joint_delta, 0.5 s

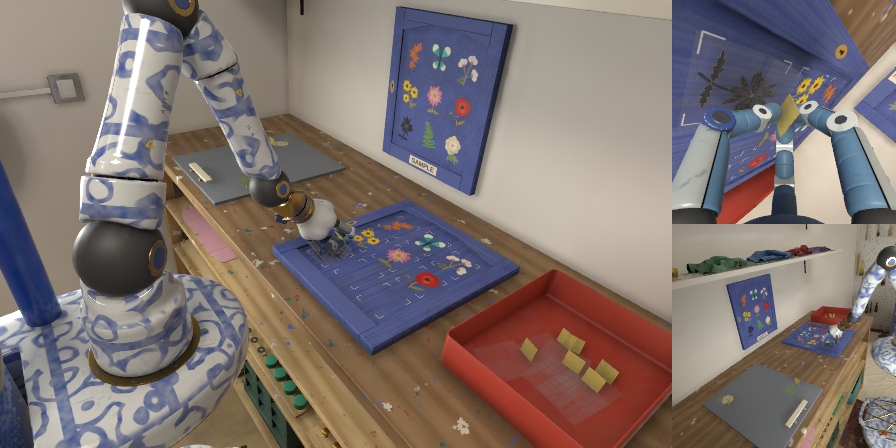R joints -47 28 -31 142 5 -28 19, 507 93 49, 70 1 -71, 71 0 70, 3, tips 0 -11 143, 7 5 144, -7 5 143. Torso joints 494. Base. Camera 7 -542 593, 51 68 -53, 81 -58 3

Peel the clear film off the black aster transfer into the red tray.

R645432584480312618530542t500481504i519510503m481510504 B500500500
